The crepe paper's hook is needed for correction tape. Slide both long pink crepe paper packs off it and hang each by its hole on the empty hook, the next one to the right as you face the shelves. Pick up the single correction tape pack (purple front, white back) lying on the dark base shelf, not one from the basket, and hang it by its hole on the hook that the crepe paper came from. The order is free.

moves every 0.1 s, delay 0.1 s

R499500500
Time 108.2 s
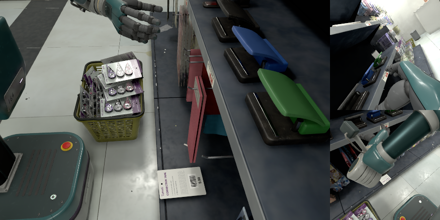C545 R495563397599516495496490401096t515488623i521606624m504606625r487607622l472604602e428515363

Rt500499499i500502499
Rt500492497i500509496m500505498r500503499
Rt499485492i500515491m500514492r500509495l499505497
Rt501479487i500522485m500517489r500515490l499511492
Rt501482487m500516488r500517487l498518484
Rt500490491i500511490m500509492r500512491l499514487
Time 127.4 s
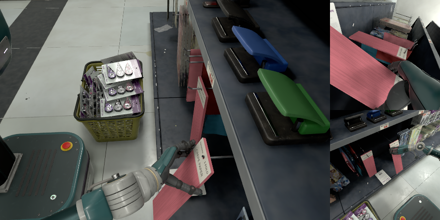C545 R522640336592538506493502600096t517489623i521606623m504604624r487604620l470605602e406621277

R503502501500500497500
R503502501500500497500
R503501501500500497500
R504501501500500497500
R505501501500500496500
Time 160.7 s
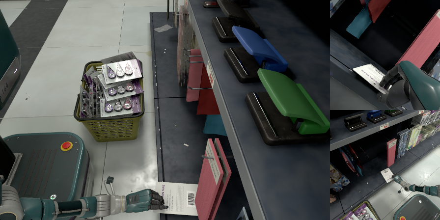C545 R497731357567573511572432512011t515528624i521554625m504556625r488552622l472591609e393659318

R500500500500501500500t501517495i499493497m500496498r500497499
Rt501515496m500495498r500496498
Ri499492497l500498500
R500496500500499501500r501495498
R499487500500498501500r501496498
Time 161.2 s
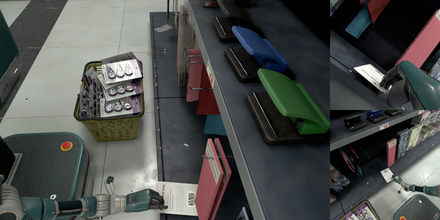C545 R497731357568573510572431511009t515531624i521553625m504555625r487551622l472588609e393659318

R499476500500497501500l500498500
R498466499500496501500
R499458499500495500500
R498455500500495500500t499509497i499491497m500497499l500499500
R499453501500494501500t499507498r500498499l500499500
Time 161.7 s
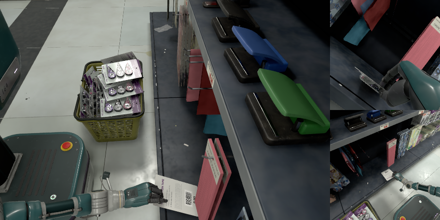C545 R496715357567573515571432517000t516538622i521552624m504552624r488548621l472585609e384658312

R500452503500494502500i499491497r499500500
R503451508500493504500t500508498i500491497r500499500l500499500
R504450514500492506500m500499500l500499500
R506453518499491510500t500509498i500491497m500498500l500499500e497506559
R508458522498491513500t500509497m501497499r501497499l500499500e515506541
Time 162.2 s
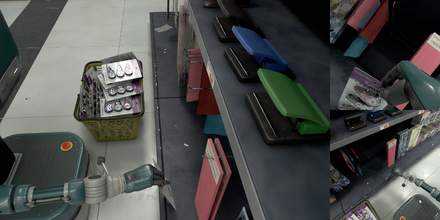C545 R497691361559578523573437526000t515538623i521550625m504550624r488549621l472584609e372659324

R510462524497491516500i499490496l500499500e530505517
R509464526497491516500t500510497m500497499l500499500e540505501
R510462527498492517500m500497499l500499500e549503492
R510458528498494517500e559499487
R510453528498497517500e567494484
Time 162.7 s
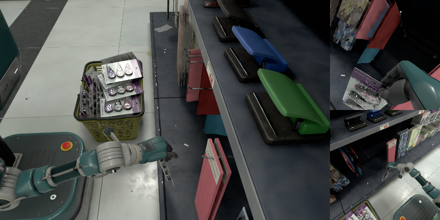C545 R501671374531592526583461540000t515538623i521549625m504549624r488548621l472582609e387661333

R509452527498500516500e571488485
R509450525498503515500e572480489
R509449523498505514500t501511496i498490496m500497499l500499500e572473493
R508449523498506514500e571466496
R508449523499506514500e569459500
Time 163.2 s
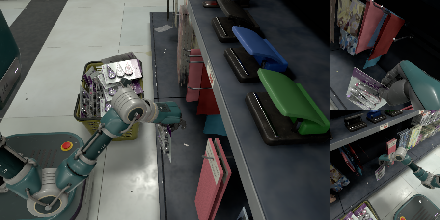C545 R505646387506597522592486538000t515538623i520549625m504549624r488547621l472582609e423653327

R510452521499507514500e563454504
R514457518498508513500e555452507
R518466513498508512500e545454507
R522477508498507510500m500496498l500499500e534461505
R522487504499506508500e523469503
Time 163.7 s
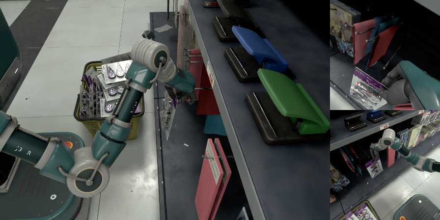C545 R511625396485597519596510525000t515538623i519550625m504548624r488547621l472581609e454630329

R517492502499505506500e515477502
R510495501499504503500e509486501
Rt500512496r500501500l500498500
hold
hold
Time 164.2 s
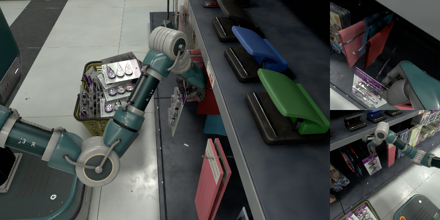C545 R517622397480596519597517518000t515537623i519549625m504548624r488547620l472579609e461620330

hold
Ri500489496l500498500
hold
hold
hold
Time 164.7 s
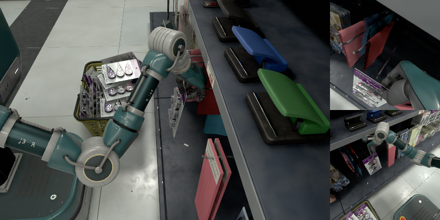C545 R517622397480596519597517518000t515537623i519549625m504548624r488547621l472577609e461620330

R502501502t502515495m501498499l500498500
R505502503
R507503503
R507502502
R506501502m500497499l501499500
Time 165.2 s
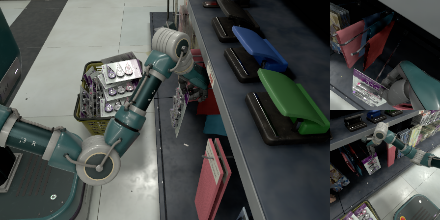C545 R520623397480596519597517518000t515537623i519549625m504548624r488548621l472575609e462620331

R505500501
R504500501
R503501501
R503501501501500499500
R503501501501500498500
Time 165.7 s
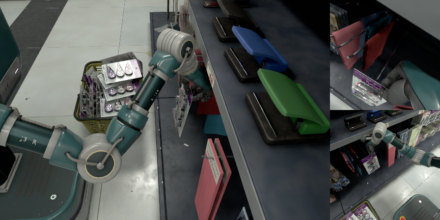C545 R522624398480596519597517519000t515537624i519549625m504548624r488548621l473574609e462619332

R503502500500500497500
R502502500500500497500
R502501500500500497500
R502501501501500497500
R501501501501500497500
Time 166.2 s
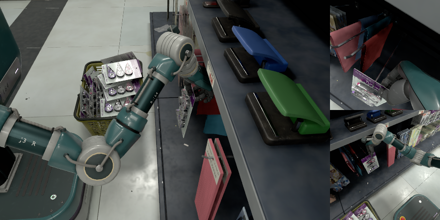C545 R524624398484597520598512519000t515537624i519549625m504548624r488548621l473574609e462620331

R501502501
R502501501500500497500
R503500501500500497500
R502500500501500496500
R502499500501500496500
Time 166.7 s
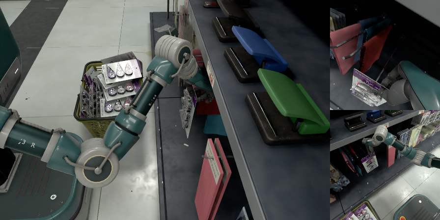C545 R526625398489597521598507519000t515537624i519549625m504548624r488548621l473574609e461621330

R502499500501500496500
R503499501500500497500
R503500501500500497500
R503500501501500496500
R503500500501500496500
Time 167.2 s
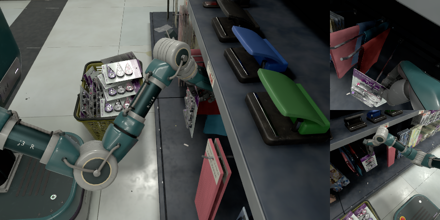C545 R528625398495597522598500519000t515537624i519549625m504548624r488548621l473574609e460622329

R503500500501500496500
R503499501501500496500
R503499501501500496500
R502499501
R501500501500500499500
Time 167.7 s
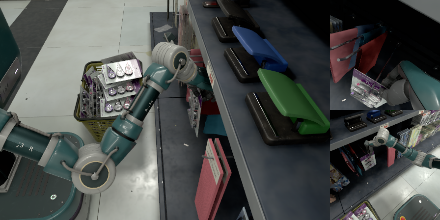C545 R530625398502597524598493519000t515537624i519549625m504548624r488548621l473574609e459624328

hold
R499499501
hold
Rt501507498i500495498m500498499
Rt500499500i500501500m500499500
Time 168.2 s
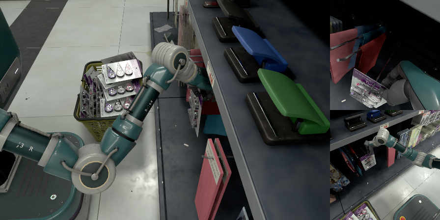C545 R530625398502597524598493519000t515537624i519549625m504548624r488548621l473574609e459624328

Rm500501500r500501500l500501500
Rt500498500i500501500m500502500r500502500l500502500
Rt500498500i500502500m500503500r500503500l500503500
Rt500498500i499503500m500503500r500504500l500504500
Rt500492500i500514501m500511500r500513501l500508500
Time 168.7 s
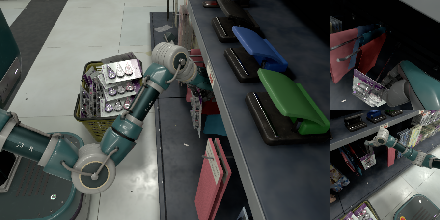C545 R530625398502597524598493519002t515534624i519551625m504551625r488550621l473576609e459624328

Rt500486501i500515501m500517501r500518501l500513500
Rt500482500i501516500m500520500r500520501l500512499
Rt500481500i501516499m500520500r499519500l500512497
Rt500481500i502519500m500519500r499520500l500510496
Rt500485500i501519500m500516500r500516500l499514493
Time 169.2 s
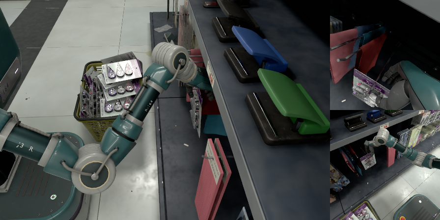C545 R530625398502597524598493519045t515514624i520573625m504575625r488575622l473592608e459624328

Rt500492500r500511500l499509495
Rt500499500m500505500l500504498
Rl500501499
Rl499500500
Rl500498501
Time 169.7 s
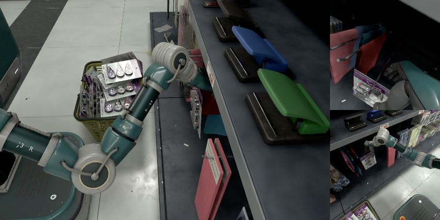C545 R530625398502597524598493519069t514504624i520588626m504588625r488589622l473601604e459624328

Rl500497502
R499500500500500498500
R499499500499500495500l500497502e499500493
R498499501499501492500l500497502
R497498501499501489500l500496502
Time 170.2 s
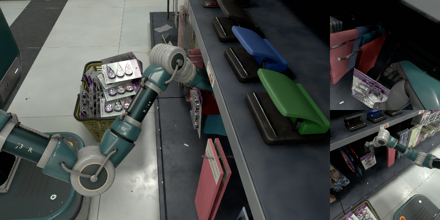C545 R530625398507597523598489519069t514505624i520589626m504588625r488589622l472597606e458624327

R496499501499501487500l500496502
R497498501499501485500l500497501
R497499501499502485500l500497501e491509490
R496498501499502485500
R496498501499501486500
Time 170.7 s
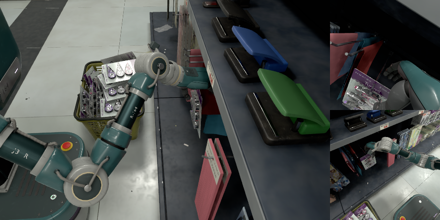C545 R530624398531593521592465516069t514505624i520589626m504588625r488589622l472591608e454629322

R497499501499501486500
R496499501499501485500
R493499501499501485500
R483498500499501487500
R468497499499501490500
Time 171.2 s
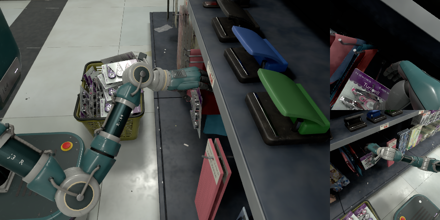C545 R528623398554582518581443515069t514505624i520589626m504588625r488589622l472591609e449634319

R457496498500501491500e480516490
R454496498500501492500
R455497498500501493500
R457497498500501494500
R463497498500501495500e483510495
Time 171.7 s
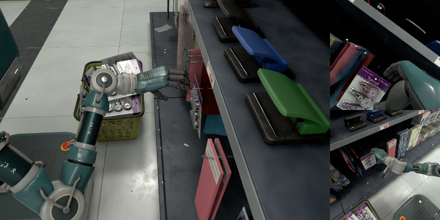C545 R507621397567573517571431514069t514505624i520589626m504588625r488589622l472591609e438643315

R473498499500501496500
R484499500
R493500501
hold
R499500500
